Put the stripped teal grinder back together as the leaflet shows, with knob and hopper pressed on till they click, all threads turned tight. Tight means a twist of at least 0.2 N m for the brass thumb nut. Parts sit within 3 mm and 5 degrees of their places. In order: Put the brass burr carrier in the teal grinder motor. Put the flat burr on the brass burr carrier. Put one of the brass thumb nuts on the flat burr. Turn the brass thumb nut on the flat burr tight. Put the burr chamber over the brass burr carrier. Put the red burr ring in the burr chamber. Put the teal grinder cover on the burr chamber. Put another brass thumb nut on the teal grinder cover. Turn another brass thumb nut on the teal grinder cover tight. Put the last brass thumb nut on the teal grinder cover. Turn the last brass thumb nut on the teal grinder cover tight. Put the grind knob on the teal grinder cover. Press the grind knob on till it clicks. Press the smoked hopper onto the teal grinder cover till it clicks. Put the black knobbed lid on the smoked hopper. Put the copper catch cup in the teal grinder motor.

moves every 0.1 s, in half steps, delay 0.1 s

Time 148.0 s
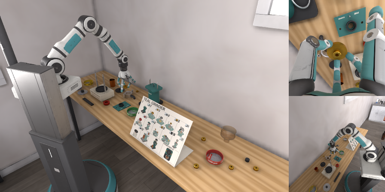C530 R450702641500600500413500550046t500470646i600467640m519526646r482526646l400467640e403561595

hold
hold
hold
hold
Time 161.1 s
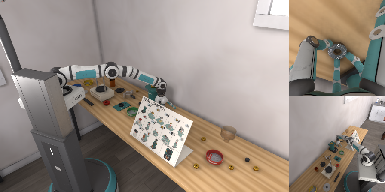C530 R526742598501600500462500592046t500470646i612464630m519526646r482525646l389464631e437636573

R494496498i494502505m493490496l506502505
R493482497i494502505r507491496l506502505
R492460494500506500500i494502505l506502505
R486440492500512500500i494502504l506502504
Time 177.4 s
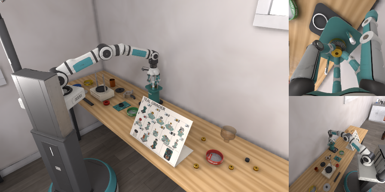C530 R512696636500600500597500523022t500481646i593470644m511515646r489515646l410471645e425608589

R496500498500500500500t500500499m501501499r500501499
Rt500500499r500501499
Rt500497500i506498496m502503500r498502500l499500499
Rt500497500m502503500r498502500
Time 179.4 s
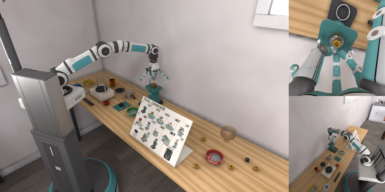C530 R512685636500600500481500598000t500494643i609465632m507507644r494506645l390464632e424603588

R496538498500484500500t500501500i503499497m498499499r502499499l498500498
R496542498500510500500t500497501i501500500m499501500r501501500l501501501
R498532499500528500500t500497502i504499496m499502501r500502501l498499498
R496516498500560500500
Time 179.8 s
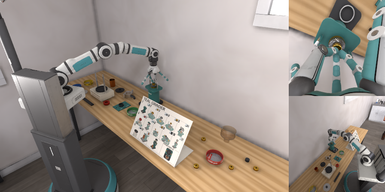C530 R512693636500600500479500598002t500492644i609465633m507507645r493507645l389464631e425606588

R497506497500590500500t500497502
R497506497500604500500t500501500i501500499m498500500r502500500
R498506499500606500500t500506497i496501504m495497497r504496497l504502504
R496506498500606500500t500508495i494502505m494495496r505494496l506502505
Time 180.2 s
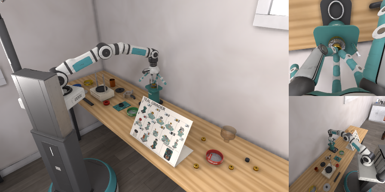C530 R512693636500600501551499586001t500493645i612464630m507506645r494506645l388463630e425606588

R497506497499606502500t500504497i494502505m495498497r504497497l506502505
R498504495499606502500t500495502i498500501m499504502r499503502l500500501
R498504495500606500500t500495503i506498495l494498495
R497504497500598500500
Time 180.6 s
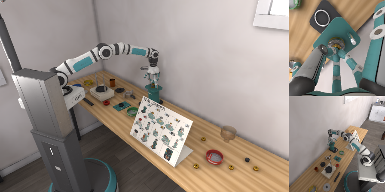C530 R512693636500600500594500534001t500492644i607465634m508505645r495506645l392465633e425607589

R497506497499558502500m498505502
Rt500496502m498504502l499500499
R497506497500502500500m498505502
Rt500495503
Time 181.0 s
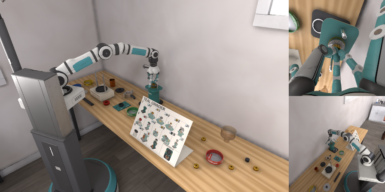C530 R512693636500600500600500500002t500492645i613463629m508506645r494506645l387463629e425607589

Rt500495503m497506503
R498498499500500500500t500494503m497507503
hold
R499500497t500494502m497507502
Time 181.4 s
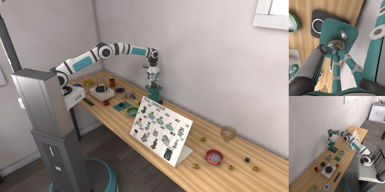C530 R512693636500600500600500500005t500489647i613463629m506508647r493508647l387463629e425606589

Rt500496502m500502500
Rm500501500
R497502497500502500500
R497504497500510500500
R497504497500522500500
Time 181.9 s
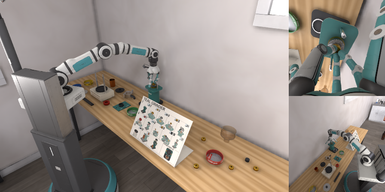C530 R512693636500600501600500498007t500488647i613463629m507509647r493509647l387463629e425606588

R497506497500528500500
R496508498500528500500t500498502
R496510498500528500500
R497510497500528500500t500498501
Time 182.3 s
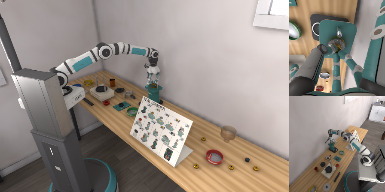C530 R512693636500600501598500479007t500489647i613463629m507509647r493509647l387463629e425606588

R497504497500520500500
R497496497500504500500
R497494497500466500500
R496494498500426500500
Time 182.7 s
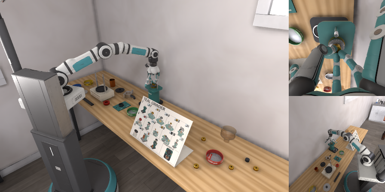C530 R512692636500600501596500472007t500488647i613463629m507509647r493509647l387463629e425605588

R496494498498408499500t500501500
R498496499499404497500t500502499
R498498499500404500500
R496498498500404500500
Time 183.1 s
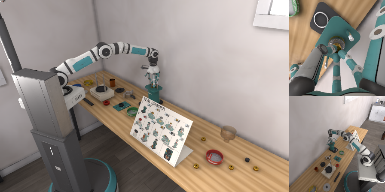C530 R512692636501600500592499539007t500488647i613463629m507509647r493509647l387464629e424605588

R496498498500404500500
R496496498500404500500
R498496499500404500500
R498498499501404498500
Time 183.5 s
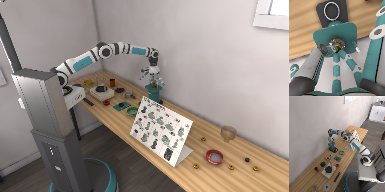C530 R512692636500600501536500593007t500489647i613463629m507509647r493509647l387464629e425606588

R496498498499404497500
R496498498499408497500
R496506498500450500500
R498514499500502500500
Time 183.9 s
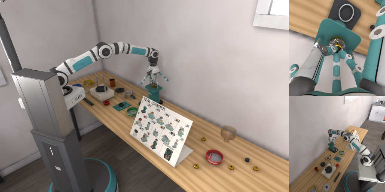C530 R512692636501600500479500598007t500489647i613463629m507509647r493509647l387464629e424605588

R499512497500552500500
R496512498500588500500
R496512498501604503500
R496512498501606503500
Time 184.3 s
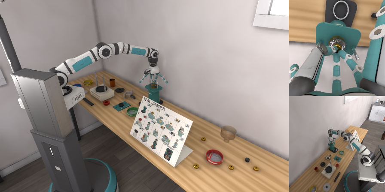C530 R512693636501600500522499598006t500489647i613463629m508509647r493509647l387464629e425606588

R496512498499608502500
R496512498500608500500m498501500
R496512498502608501500
R496512498502608501500
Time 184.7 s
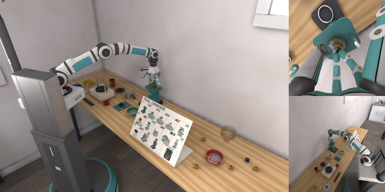C530 R512693636501600501589499545006t500489647i613463629m507509647r493509647l387464629e425606588

R496512500499606502500
R497512501499606502500
R497508501502588501500m499500500
R496498500502548501500r501501500
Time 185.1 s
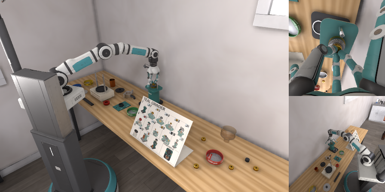C530 R512693636500600500598500480006t500489646i613463629m507508646r493508647l387464629e425607589

R496494500500496500500r502501500
R496492498500446500500r501500500
R497494497501416498500
R497496497501406498500
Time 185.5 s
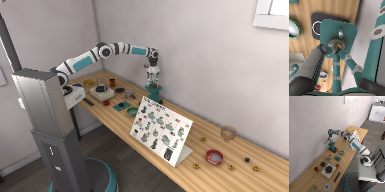C530 R512692636501600500600499504007t500489647i613463629m507509647r493509647l387464629e424605588

R496496498500404500500
R498496499500404500500
R498498499498404499500
R498498499498404499500
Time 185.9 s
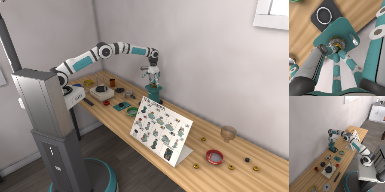C530 R512692636500600501579499562006t500489647i613463629m507509647r493509647l387464629e425605588

R496498498500404500500
R496498498500404500500
R496498498501404498500
R496498498501404498500
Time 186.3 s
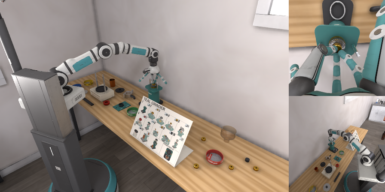C530 R512692636500600501509499600006t500489647i613463629m507509647r493509647l387464629e425605588

R498496499500422500500
R498496499498460499500
hold
hold
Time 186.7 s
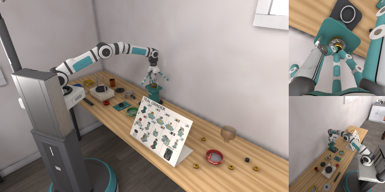C530 R512692636500600500474500596006t500489647i613463629m507509647r493509647l387464629e425605588

R496498498500500500500
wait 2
R498506499500512500500
R498514499502528501500
R496512498502560501500
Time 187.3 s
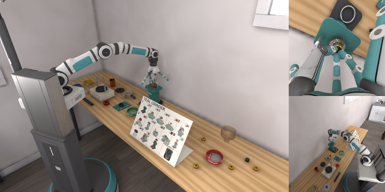C530 R512693636500600500477500597006t500489647i613463629m507509647r493509647l387464629e425606588

R496512498500590500500m499501500
R496512498500602500500
R496510500499606502500
R496510500501606503500
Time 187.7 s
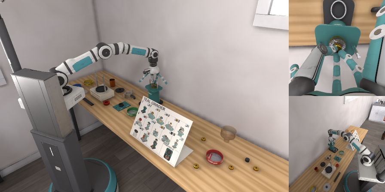C530 R512693636501600500542499591006t500489647i613463629m507508647r493509647l387464629e425606588

R496510500502606501500
R496510500502606501500
R496510500502606501500
R497510501502606501500r501501500
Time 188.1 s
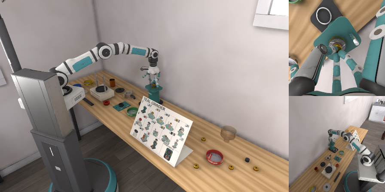C530 R512693636501600500594499534006t500489647i613463629m507508647r493509647l387464629e425606588

R497510501500606500500
R497506501500582500500
R497496501502542501500
R496492500502490501500
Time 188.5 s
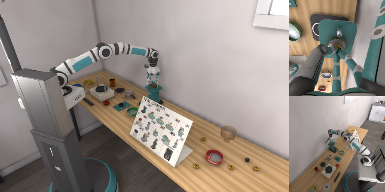C530 R512693636501600500595499470006t500490646i613463629m507508646r493509647l387464629e425606588

R496492498500442500500
R497492497500414500500r501500500
R496496498500404500500
R498498499500404500500
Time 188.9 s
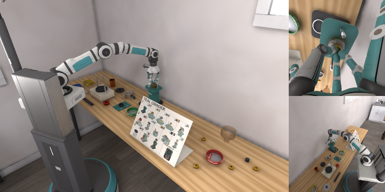C530 R512692636500600500600500505007t500489647i613463629m507509647r493509647l387464629e425605588

R498498499501404498500
R496498498501404498500
R496496498498404499500
R496496498498404499500
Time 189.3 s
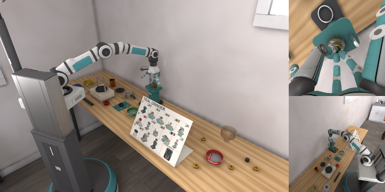C530 R512692636500600501565499576007t500489647i613463629m507509647r493509647l387464629e425605588

R498498499500404500500
R498498499500404500500
R496498498501404498500
R496502498501430498500
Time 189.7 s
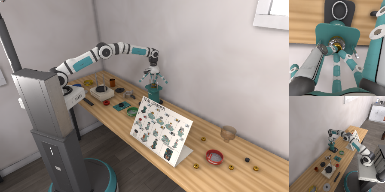C530 R512692636500600500508500600007t500489647i613463629m507509647r493509647l387464629e425606588

R496510498500480500500
R498514499500534500500
R498512499500576500500
R496512498500598500500
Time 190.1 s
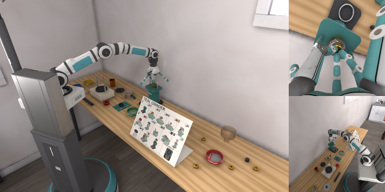C530 R512693636501600501496499600007t500489647i613463629m508509647r494509647l387464629e425606588

R496512498499606502500
R496512498501608503500m498500500
R496510498501608503500
R496510498500608500500m497501500
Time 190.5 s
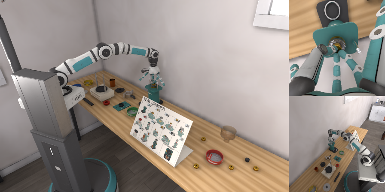C530 R512693636501600501567499575006t500489647i613463629m508509647r493509647l387464629e425606588

R496510500500608500500
R496510500502606501500
R496510498502606501500m499501500
R496508498501600503500r501500500
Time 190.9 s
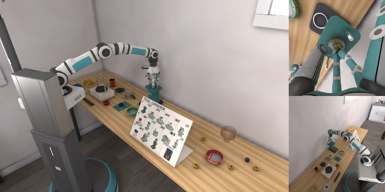C530 R512693636501600500600499506006t500489646i613463629m507508647r493509647l387464629e425606588

R496502500501564503500
R496494500500518500500
R496492500500466500500
R496492498500426500500
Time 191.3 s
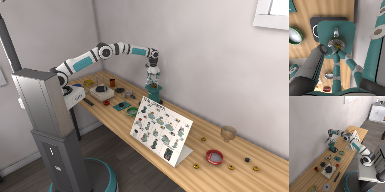C530 R512693636501600500597500474007t500489647i613463629m507509647r493509647l387464629e425606588

R497496497500408500500
R497496497500404500500
R496498498500404500500
R498498499501404498500
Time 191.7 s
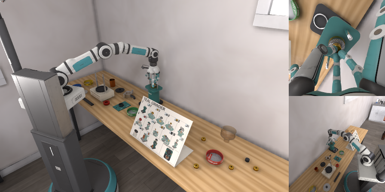C530 R512692636500600500595500532007t500489647i613463629m507509647r493509647l387464629e425606588

R498498499501404498500
R496496498500410500500
R496498498498444499500
R496498498498480499500
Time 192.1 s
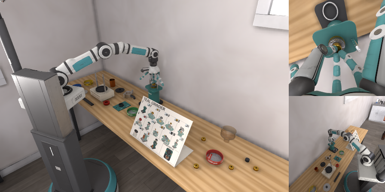C530 R512692636500600501547499588007t500489647i613463629m507509647r493509647l387464629e425605588

hold
hold
R498498499500460500500
R498498499500420500500
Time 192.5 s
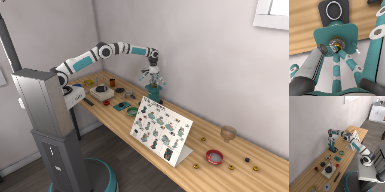C530 R512692636500600500541500591007t500489647i613463629m507509647r493509647l387464629e425606588

R498498499501406498500
R496498498501412498500
R496506498500454500500
R496514498500508500500
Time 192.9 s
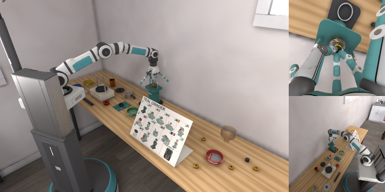C530 R512692636501600501483500598007t500489647i613463629m507509647r493509647l387464629e424605588

R498512499500558500500
R496512498499590502500m499500500
R496512498501604503500
R496510498502606501500
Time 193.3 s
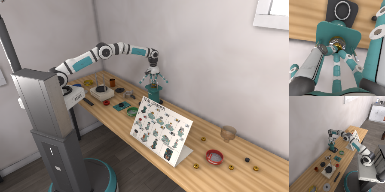C530 R512693636501600500514500599006t500489647i613463629m507509647r493509647l387464629e425606588

R496510498500606500500m498501500
R496510500499608502500
R496510500501608503500
R496510500502606501500m499501500
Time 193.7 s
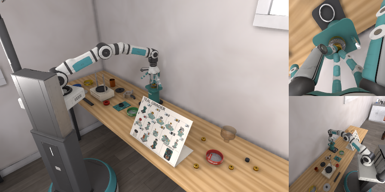C530 R512693636501600500586500552006t500489647i613463629m507508647r493509647l387464629e425606588

R496510500502606501500
R496510500502608501500
R496506500500584500500
R496496500500542500500
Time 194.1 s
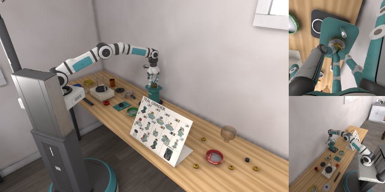C530 R512693636501600501599499486006t500489646i613463629m507509647r493509647l387464629e425606588

R496492500502492501500
R496492498500442500500m499500500
R497494497500414500500
R496496498500406500500
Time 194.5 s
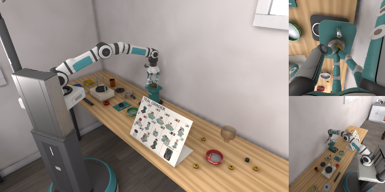C530 R512693636501600500599499488007t500489647i613463629m507509647r493509647l387464629e424605588

R498496499500404500500
R498496499500402500500
R496498498498404499500
R496498498499404497500
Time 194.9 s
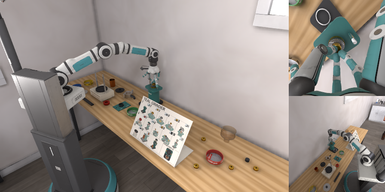C530 R512692636500600501577500564007t500489647i613463629m507509647r493509647l387464629e425606588

R498498499501404498500
R498498499500404500500
R496498498500404500500
R496498498500404500500
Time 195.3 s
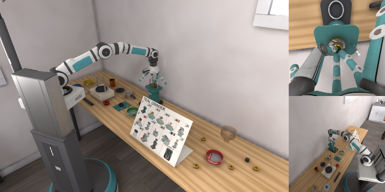C530 R512692636500600501516499599007t500489647i613463629m507509647r493509647l387464629e425605588

R496502498498432499500
R498512499498480499500
R498514499500532500500
R496512498502576501500
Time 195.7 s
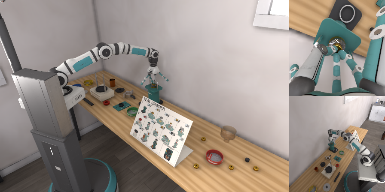C530 R512693636500600500479500598006t500489647i613463629m508509647r493509647l387464629e425606589

R496512498502600501500
R496510498500606500500
R496510498499608502500
R496510498501608503500m498501500
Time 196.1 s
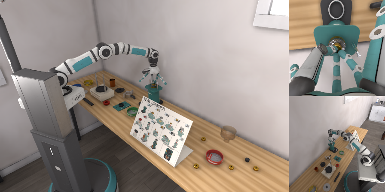C530 R512693636501600501542499591006t500489647i613463629m508508647r493509647l387464629e425606588

R496510498502608501500
R496510500500608500500
R496510500500606500500m499501500
R496510500502606501500
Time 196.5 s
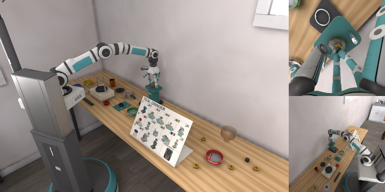C530 R512693636501600500594499534006t500489647i613463629m507508647r493509647l387464629e425606588

R496508500502600501500r501501500
R496500500501564503500
R496494500501518503500
R496492498500466500500m499500500
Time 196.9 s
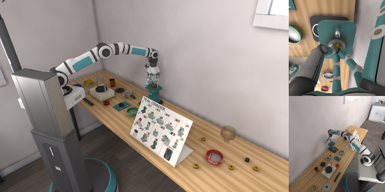C530 R512693636500600500595500470007t500489647i613463629m507509647r493509647l387464629e425606588

R496492498501426498500
R496494498501408498500r501499500
R498496499500410500500
R498498499500444500500
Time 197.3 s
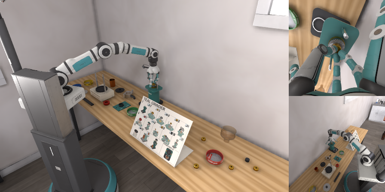C530 R512692636501600501599499514007t500489647i613463629m507509647r493510647l387464629e424605588

R496498498500480500500
hold
hold
R498498499500460500500
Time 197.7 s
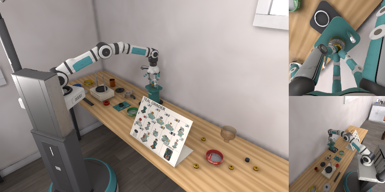C530 R512692636500600501592500539007t500489647i613463629m507509647r493509647l387464629e425605588

R499498497500420500500
R499498497500406500500
R496498498499404497500
R496498498499404497500
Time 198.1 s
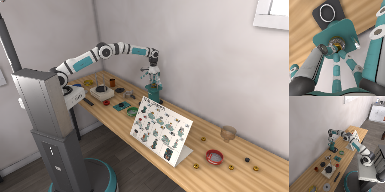C530 R512692636500600501558500582007t500489647i613463629m507509647r493509647l387464629e425605588

R496496498500404500500
R498498499500404500500
R498500499500412500500
R496508498500456500500
